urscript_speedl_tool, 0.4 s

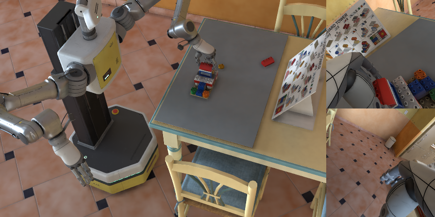R -407 1323 793, 0 100 0, 64 0 -77, 104, tips 9 -10 133, 25 112 135, 7 113 135, -11 113 131. L 108 1480 1452, 1 100 0, -93 1 37, 38, tips 13 -14 134, 17 -87 135, 7 -48 68, -11 -47 60. Base. Camera 1608, -6 78 63, 100 7 0

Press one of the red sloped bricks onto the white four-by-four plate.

speedl(in_tool([-0.001, -0.001, 0.000, 0.00, 0.00, 0.00]), a=5) # right
rq_move(0) # right
set_thumb([0.000, 0.000, 0.000]) # right
set_index([0.000, 0.000, 0.000]) # right
set_middle([0.000, 0.000, 0.000]) # right
set_ring([0.000, 0.000, 0.000]) # right
speedl(in_tool([0.000, 0.000, 0.016, 0.00, 0.00, 0.00]), a=5) # left
rq_move(200) # left
set_thumb([0.000, -0.012, -0.005]) # left
set_index([0.001, 0.015, -0.006]) # left
set_middle([0.000, 0.000, 0.000]) # left
set_ring([0.000, 0.000, 0.000]) # left
set_base([0.000, 0.000, 0.000])
